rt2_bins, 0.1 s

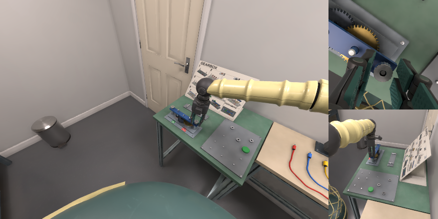R 614 206 96, 2 0 -100, 19 -98 0, 33. Camera 115 51 642, 57 45 -69, 63 -78 0

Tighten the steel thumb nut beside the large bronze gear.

0 128 128 128 128 127 168 180
